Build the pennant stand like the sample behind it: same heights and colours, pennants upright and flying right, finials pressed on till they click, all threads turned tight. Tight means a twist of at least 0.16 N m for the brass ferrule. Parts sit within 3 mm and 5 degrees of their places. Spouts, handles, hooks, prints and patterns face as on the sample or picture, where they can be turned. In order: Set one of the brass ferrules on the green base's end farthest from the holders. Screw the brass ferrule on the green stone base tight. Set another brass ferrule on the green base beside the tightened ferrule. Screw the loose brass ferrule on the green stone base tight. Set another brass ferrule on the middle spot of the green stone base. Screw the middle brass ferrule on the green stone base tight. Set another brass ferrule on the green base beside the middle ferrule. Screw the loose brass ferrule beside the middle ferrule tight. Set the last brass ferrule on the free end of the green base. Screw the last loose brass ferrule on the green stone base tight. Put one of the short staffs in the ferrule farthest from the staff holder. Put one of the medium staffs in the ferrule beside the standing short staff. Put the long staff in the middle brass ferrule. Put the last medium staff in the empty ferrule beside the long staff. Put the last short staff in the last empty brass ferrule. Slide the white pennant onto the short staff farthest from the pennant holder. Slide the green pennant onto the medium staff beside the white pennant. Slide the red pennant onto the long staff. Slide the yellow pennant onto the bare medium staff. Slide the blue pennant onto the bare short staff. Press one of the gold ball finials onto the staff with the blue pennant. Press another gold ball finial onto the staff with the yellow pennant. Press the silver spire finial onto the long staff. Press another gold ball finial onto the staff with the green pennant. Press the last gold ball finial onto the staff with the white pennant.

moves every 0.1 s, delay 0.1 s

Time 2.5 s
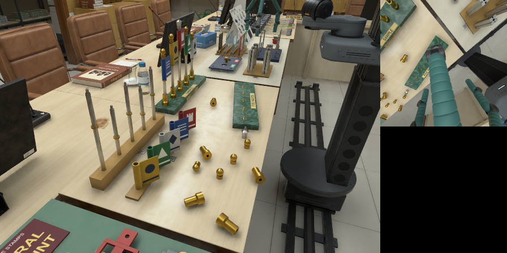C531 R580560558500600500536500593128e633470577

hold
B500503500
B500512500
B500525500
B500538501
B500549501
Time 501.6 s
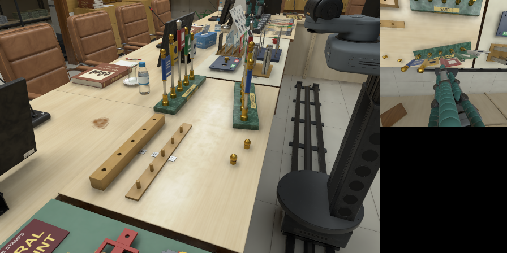C531 R562543518497600500459499591023e622459520

R500505500
R500505500
R500505500
R500505500
R500505500
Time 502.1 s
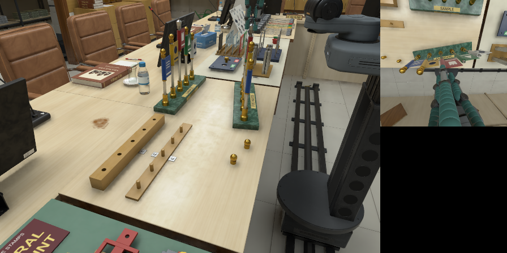C531 R562546518497600500459499591023e622459520

R500505500
R500505500
R500500500
hold
hold
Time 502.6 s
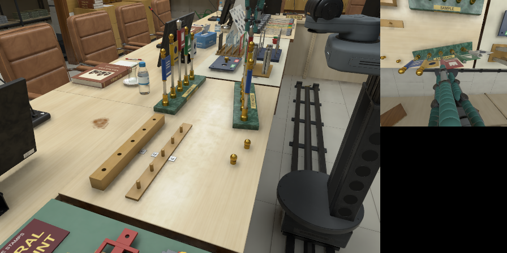C531 R562547518497600500459499591023e621459520

hold
hold
hold
hold
R500501501
R500503501
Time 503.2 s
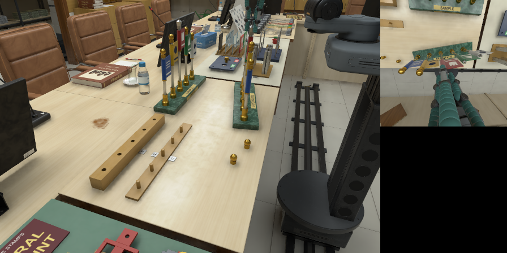C531 R562547518497600500459499591023e621459520

R499504500
R499506500
R499508500
R500509500
R500511500
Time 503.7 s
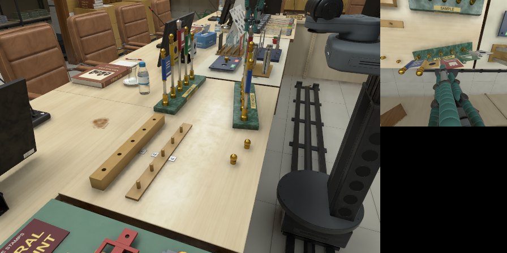C531 R562548518496600500459498591023e621459520

R500513500
R500514500
R500514500
R500510500
R501506500500500499511
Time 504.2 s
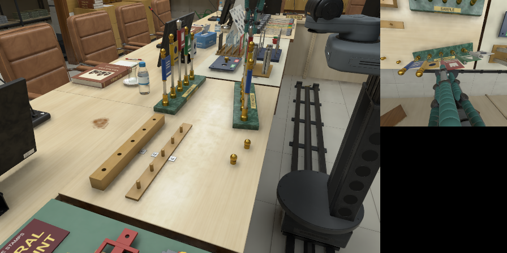C531 R562549518495600500459498591023e621459520

R500503500
R500500500
R500496500
hold
hold
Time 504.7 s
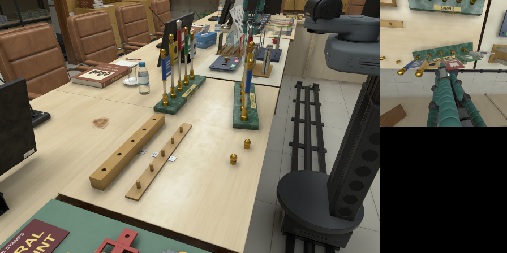C531 R562549518496600500459498591035e621459520

hold
hold
hold
hold
hold
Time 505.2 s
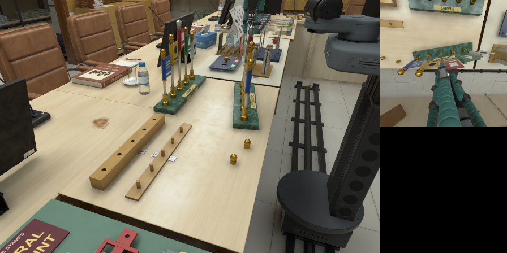C531 R562549518496600500459498591035e621459520

hold
hold
hold
hold
hold
